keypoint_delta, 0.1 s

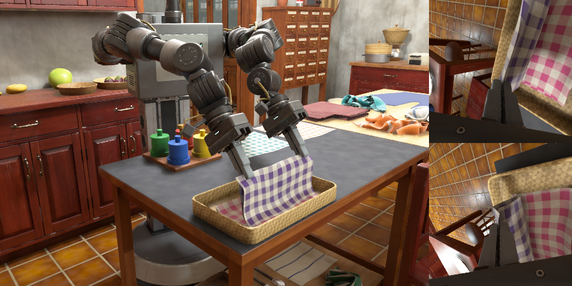R 66 303 731, 41 79 -46, -52 62 59, 2. L 214 302 862, 41 78 -46, -52 62 59, 2. Base. Camera 418, 0 30 95, 100 1 0

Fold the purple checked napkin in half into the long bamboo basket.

R494508506499504504493508510 L496508508491508507497504501 B500500500
